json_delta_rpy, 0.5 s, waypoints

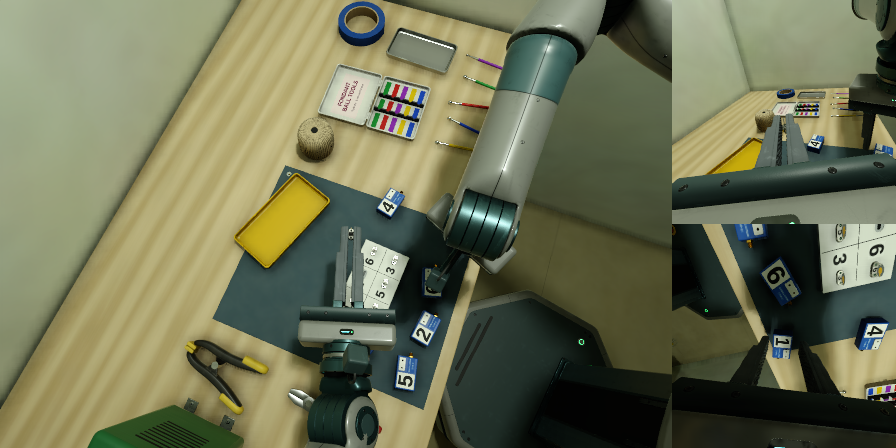R 449 -78 50, -6 -25 -97, 97 -23 0, 50. L 607 50 170, 49 -85 -19, -87 -50 0, 8. Camera 520 177 732, 20 -22 -95, -84 -54 -5

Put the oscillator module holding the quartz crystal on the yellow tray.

{"right": {"position": {"x": 32.5, "y": -10.5, "z": 26.6}, "rotation": {"roll": -0.1, "pitch": 0.0, "yaw": -41.1}}, "left": {"position": {"x": 0.1, "y": -0.1, "z": -0.1}, "rotation": {"roll": 0.1, "pitch": 0.0, "yaw": 0.0}, "grip": 0.00}}
